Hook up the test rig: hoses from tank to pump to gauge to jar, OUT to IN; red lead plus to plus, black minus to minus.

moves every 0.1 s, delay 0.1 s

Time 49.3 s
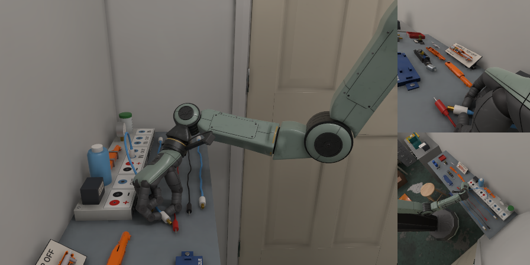C522 R476617405513591461418488444002t522540628i525567630m508554576r486552567e572571420

hold
R499491501
R497480503500500502500
R496476506502501509500
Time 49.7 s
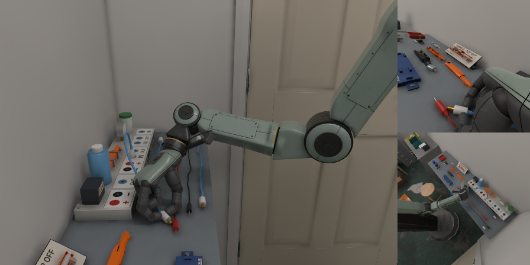C522 R476614406513591461418488444002t522540629i525567630m508554576r486552567e572571421

R497479507505501514500
R496481508507500517500
R494483509507500517500
R493485509508499516500
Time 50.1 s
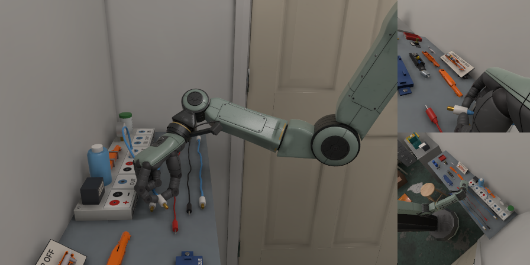C522 R473605409493595469422475443002t522540629i525567630m508554576r486552567e578573419

R492485510509498515500
R491486510509498515500
R491487510510498515500
R490488510511498514500
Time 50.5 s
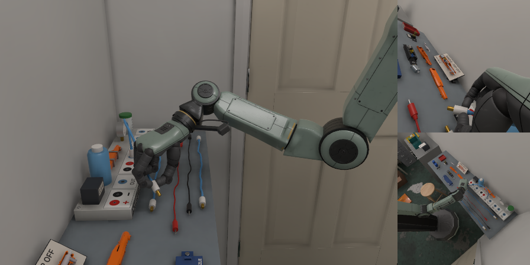C522 R469599414471594482430466437002t522540629i525567630m508554576r486552567e582574418

R489489510512497514500
R489489510512497513500
R488490510512498512500
R487491509513498512500
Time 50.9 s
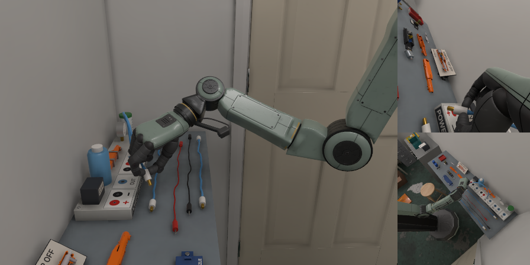C522 R463593420453588497440465428002t522540629i525567630m508554576r486552567e582575418

R486493509514498512500
R484497507514499512500
R484500505514499512500
R488504507515499511500
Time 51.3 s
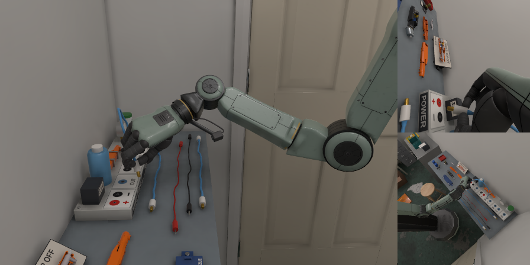C522 R455590424437577513448471420002t522540629i525567630m508554576r486552567e583575417

R491507512515500511500
R492507515515501511500
R492507516515501510500
R491510515514502509500
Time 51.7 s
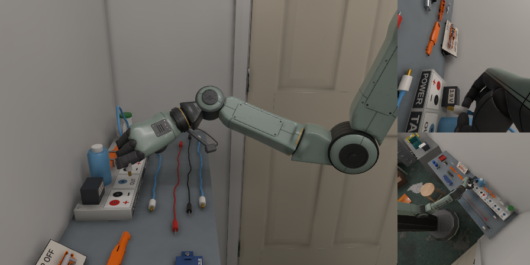C522 R450592430426561529452483414002t522540629i525567630m508554576r486552567e585576415

R490514513512502509500
R490515510507501506500
R491514508
R494509505
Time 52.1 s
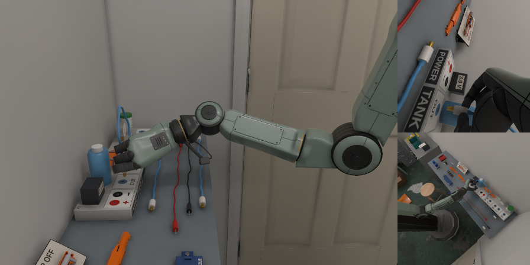C522 R446597436421548538452490413002t522540629i525567630m508554576r486552567e585575416

hold
R500500500
hold
hold
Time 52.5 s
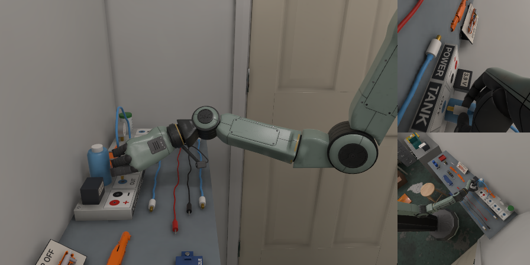C522 R445599437421548538452490413002t522540629i525567630m508554576r486552567e584575416

R499501500500500498500
R499502500499499497500
R500503500
R500503500
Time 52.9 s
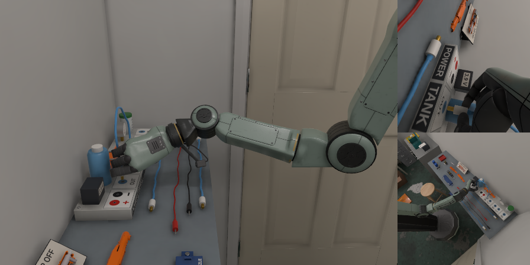C522 R445600437422550537452491413002t522540629i525567630m508554576r486552567e583575416

R500504500
R500504500
R500504500
R500504500
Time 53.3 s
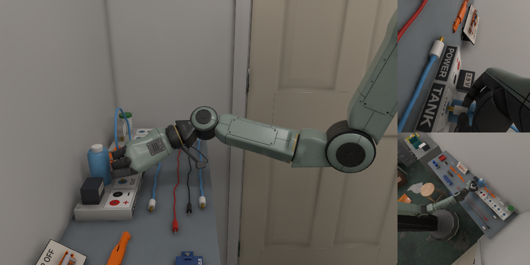C522 R445602437422550537452490413002t522540629i525567630m508554576r486552567e583575416

hold
hold
R500504500t504525486i505478486
R500507500t504526485i505477485
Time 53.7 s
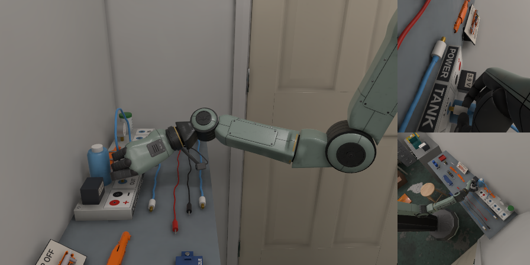C522 R445602436422550537452490413001t522540628i525568630m508554576r486552567e583575416

R500509500
R500510500
hold
hold
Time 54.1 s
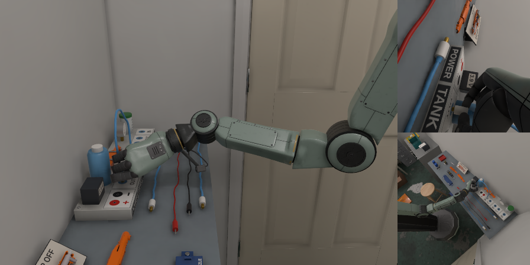C522 R445604436422550537452490413001t521540628i525568630m508554576r486552567e583575416

hold
R500503501
R500501501t505525486i505478486
R500501500t503519490i503484490m500499503r500499503
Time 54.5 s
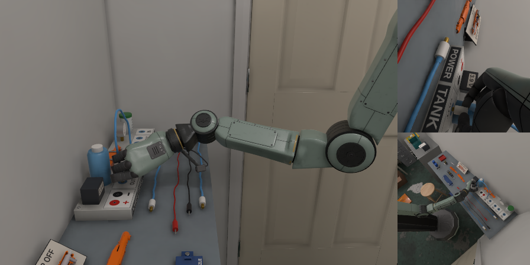C522 R445603436422551537452490413001t521540628i525568630m508554576r486552567e583575416

R500501500t502507496i501497497m500500507r500497507
Rt501498500i499506501m500499512r500499509
Rt501497500i498507500m500499509r500499507
Rt501497501i498507501m500500506r500499506
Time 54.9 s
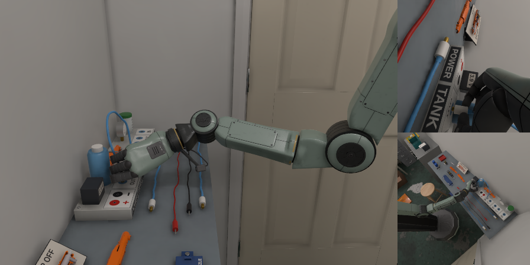C522 R445604437422551537452490413005t522539628i524573630m508552587r486550576e583575416

R500500500i499504500m500500503
Ri500501500
R500499500i500499500
R499495500502500499500
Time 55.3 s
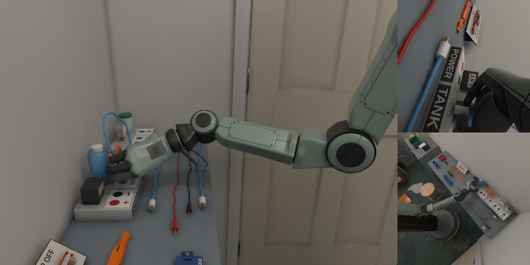C522 R445604437422550537452490413008t523537629i524576630m508552590r486548579e583575416

R499491500505500497500i500499500
R499489500506500496500
R499489501505500497500
R499493501503500498500
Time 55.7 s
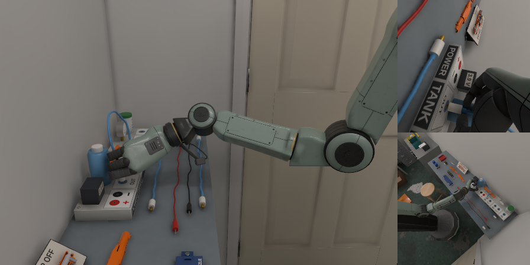C522 R444599437424551541452499412008t523537629i524576630m508552590r486548579e582575416

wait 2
Rt500501499i500498500
Rt500504499i501495500
Rt500504500
Ri501495500
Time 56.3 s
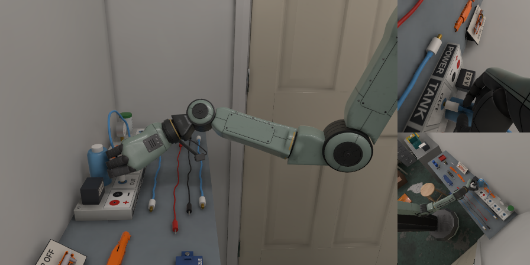C522 R444599437425551542452501412004t523539628i524572631m508552590r486548579e581574416

Rt499502500i500495500
Rt499503500i500495500
Rt500503500i500495500
Rt500504500i500495500
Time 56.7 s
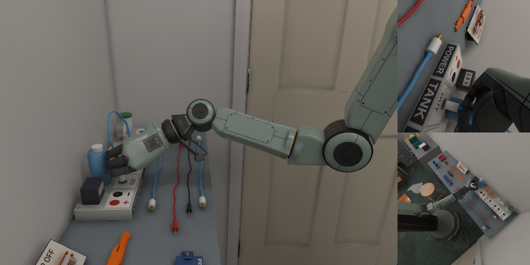C522 R444599437425551542452501412000t522542629i525567631m508552590r486548579e581574416

Rt501504500i501495500
Rt500505499i501494498
Rt500504497i501495497m500500499
Rt501511494i502489494m500500497r500500497
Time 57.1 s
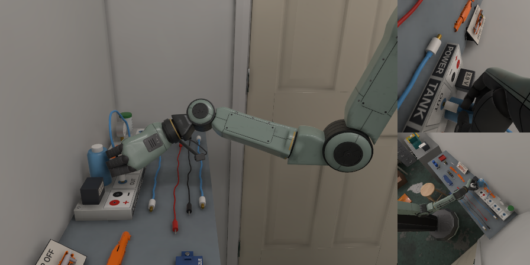C522 R444599437425551542452501412000t522544630i525565632m508552590r486548579e581574416

Rt501513493i502488493m500499496r500500496
Rt501512494m500500496
R500501500t502514493i503487492m500500496r500500497
R500503500t502516491i503485490m500500496r500500497
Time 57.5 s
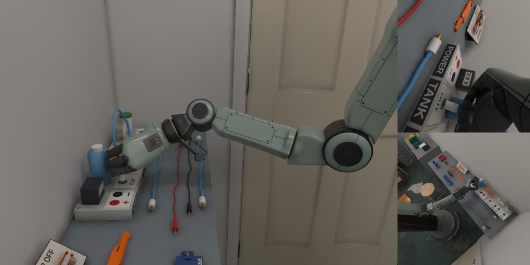C522 R444599437425551542452501412000t523545629i525564631m508552585r487548576e581574416

R500505500t502518490i504483489m500500496r500500497
R500508500t502520489i504481488m500500496r500501497
R500511500t503522487i505480486m500500496r500501497
R501514500t503522486i505479485m500500496r500501497
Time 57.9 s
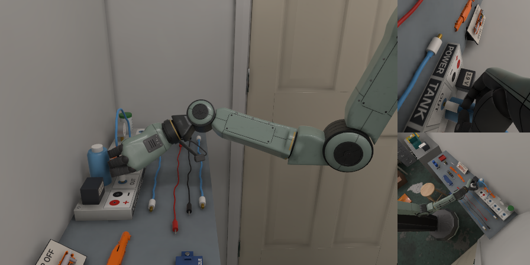C522 R444599437424551542452500412000t523546628i525563630m508552580r486549572e581574416

R501516500i505479486m500501497r500501497
R501518500m500501498
R500519500t504521488m500501499r500501498
R500517500m500501499r500502499
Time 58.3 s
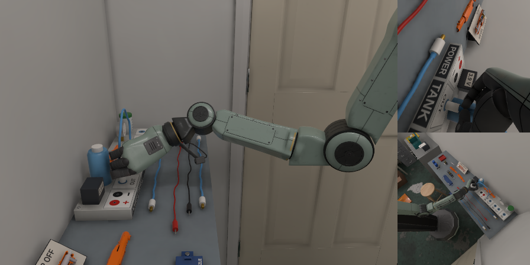C522 R444601437424550542452500412000t522547627i525563630m508553576r486550568e581574416

R501518499
R502518499
hold
hold
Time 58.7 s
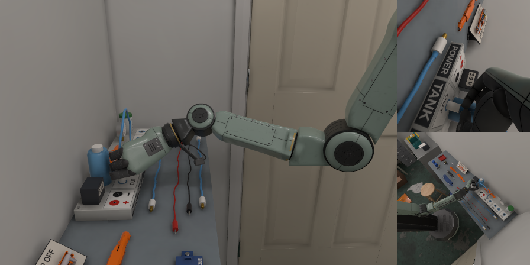C522 R444601437424550542452500413000t521547627i525563630m508554576r486552568e581574416

R502508499
R502500499
R501498500
R501497500
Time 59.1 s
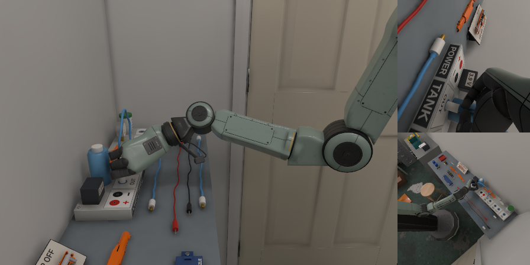C522 R444600437425552541452500412000t521547627i525563630m508554576r486552568e581575416

Rt503514492i503487491m500500502r500498502
Rt502501498i500502498m500499505r500497508
Rt501491501i498512500m500497510r500498507
Rt501490501i498513500m500499510r500498509
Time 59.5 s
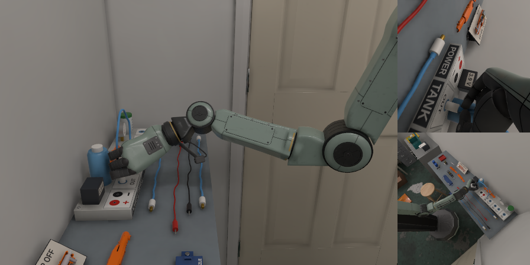C522 R444600437425551541452500412000t522544628i525568630m508552581r486549574e581575416

Rt501491501i499511501r500499506
Rt500496501i499504501m499501504
Rt500499500i500500501
Rt500501500i500498500
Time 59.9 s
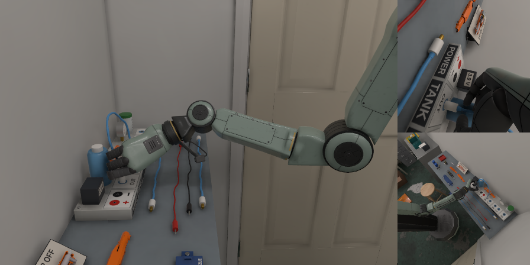C522 R444600437425551542452501412010t522536629i523577631m508552589r487548580e581575416

R500501500m500500501
Rt500499500i500501499
R505498497t500498500
R512495493i500502500
R522492490
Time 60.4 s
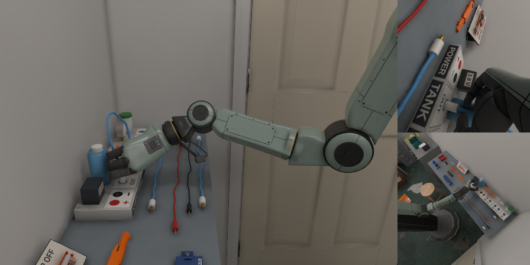C522 R446599436425551541452501412010t522535629i523577630m508552590r487548580e584575415

R529487489
R533485491500501500500
R534484496499502500500
R531490511498506500500
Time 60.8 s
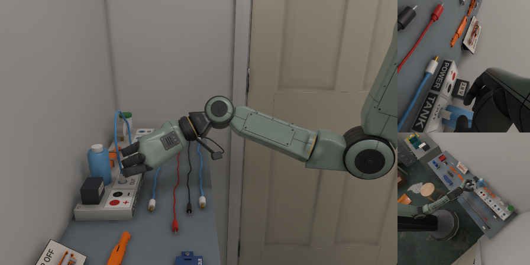C522 R459594432425551542451500413011t522535629i524578631m508552590r487548580e596578411

R526497527497510500500
R521503539496513499500
R517508546495515499500
R515509548494516499500
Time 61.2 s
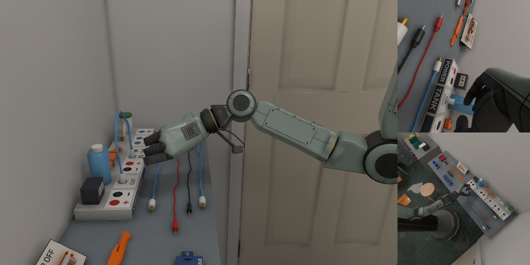C522 R470593445433554550438496422011t522535629i524578631m508552590r487548580e603579410

R516510549494517499500
R516510549495517499500
R516510549495517498500
R516509549495517498500
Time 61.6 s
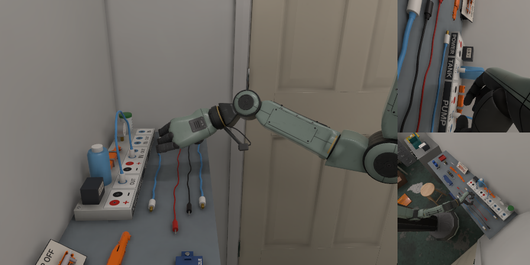C522 R478597467447560560421490440011t522535629i524578631m508552590r487548580e603579411

R516509549495517499500
R515509549495516499500
R515509550495516499500
R515509550495517498500
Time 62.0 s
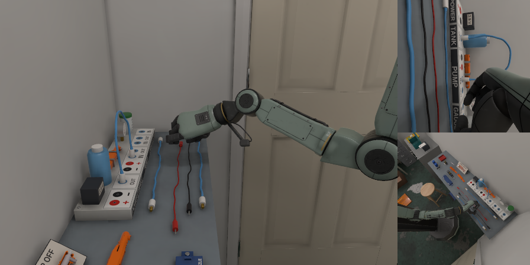C522 R486602489464567565409488461011t522535629i524578631m508552590r487548580e600578415

R515509550495517498500
R515509550495517499500
R515508550495516499500
R513507544496514499500
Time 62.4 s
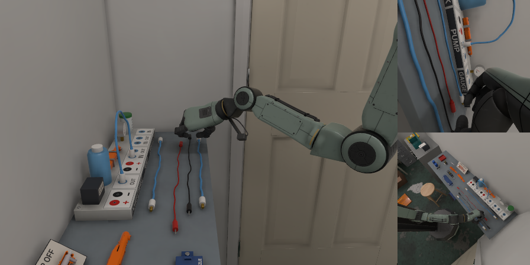C522 R494606511481573566402487487011t522535629i524578631m508552590r487548580e594577423

R511506534497512499500
R506504520498507499500
hold
hold
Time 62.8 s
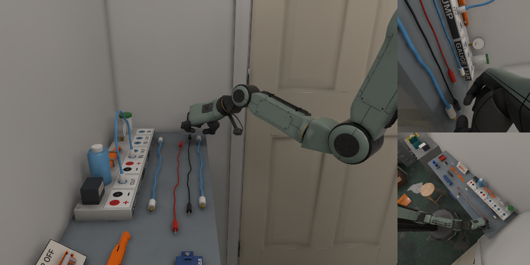C522 R498609523491576564401488501011t522535629i524578631m508552590r487548580e591575427

hold
R498507498500499496500
R496515497500498493500
R496516498500498495500
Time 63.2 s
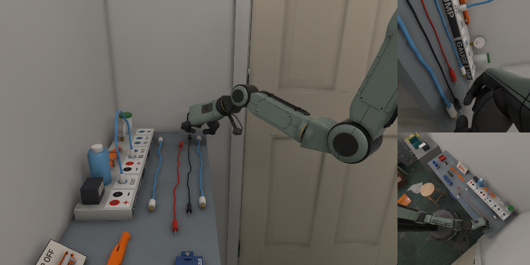C522 R498611522494576564400492500011t522535629i524578631m508552590r487548580e590575428

R498513499
R500509499
R501506499
R500504500
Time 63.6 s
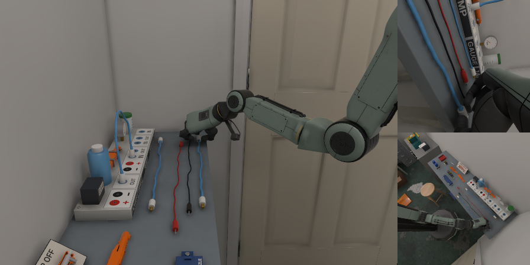C522 R497616522495576564400495499011t522535629i524578631m508552590r487548580e590575428

hold
R500502500
Rt501501501i500498500
Rt501504501i500495500
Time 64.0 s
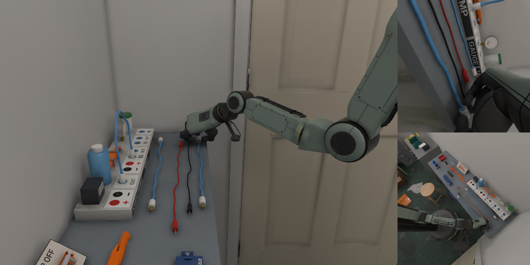C522 R497616522495576564400495499011t521535628i524578631m508552590r487548580e590575428

hold
Ri501495500
Rt501502500i501495500
Ri501495500
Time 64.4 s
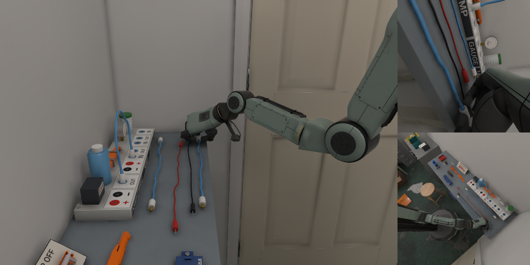C522 R497616522495576564400495498005t522538629i524573631m508552590r487548580e590575428

Rt500502500i500495500
Rt500498500i500499500
Rt501508496i501491495m500500498r500500498
Rt502517491i503483490m500500496r500500496
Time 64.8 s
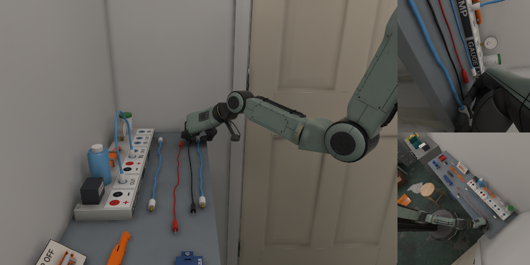C522 R497616522495576564400494499004t522539629i524571631m508552590r487548580e590575428

Rt504523488i505478487
R501504499500500499500t503521489m500500496r500500496
Rm500500496r500500497
Rt505522489i503478486m500500496r500500497
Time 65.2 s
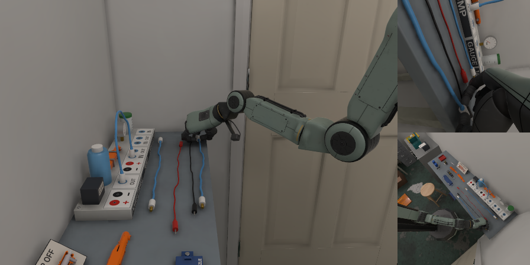C522 R497616522495576564400494499001t520540628i525570631m508553584r487548575e590575428

Rt505523488i505477486m500500496r500501497
Rt505523487m500500496r500501497
hold
Rt505524487m500500497r500501497
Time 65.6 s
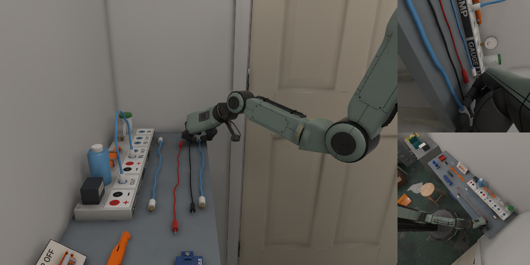C522 R497616522495576564400495498002t521540629i524569631m508553579r487549571e590575428

hold
R501495501m500501498r500501498
R502483501
R503474501498503504500t505522488i505478486m500501499r500502499
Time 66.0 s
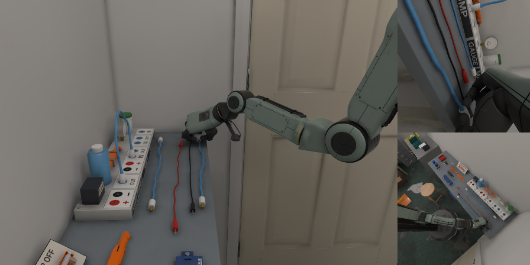C522 R497614522495576564400495499002t520540629i524569632m508553577r486550568e590575428

R505474501495507510500t504518491i504482489m500501498r500501498
R506477500494509513500t503514493i503486492m500501497r500501498
R505477500494510513500t503512494i502488493m500501499
R501478499494511513500
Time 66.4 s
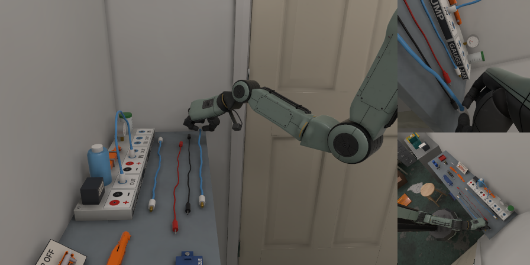C522 R499603522490580560402480510003t520540629i525569632m508555574r486552566e593576426

R498479498494511513500i502488493m500500501r500500501
R494479496494510513500t503514494i503487493
R491480495493510513500t503513494
R488483494493511512500t503515493i503486492
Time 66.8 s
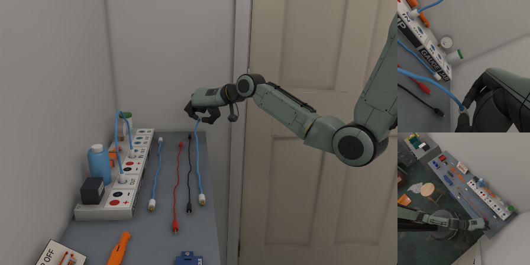C522 R497594520483583554411463528003t521540629i525569632m508555575r486552567e593576424

R486485494494512512500t502513494i501487492
R484487494494511512500t503515493i501485491m500499501
R483488493493511512500t503518491i501482489
R483489493493511512500t504520489i503480487
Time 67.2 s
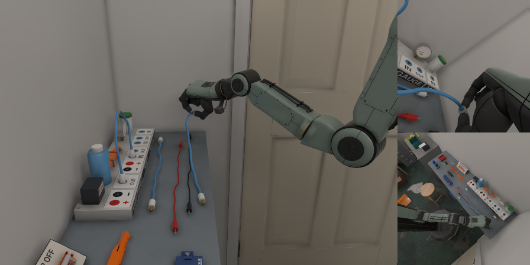C522 R491587517476584549426452547002t521540629i527569632m508554575r486552567e591576424

R483490493493511512500t504522488i501479485
R482491493492512512500t505524487i502477484
R482493493492512511500
R481493493492511511500
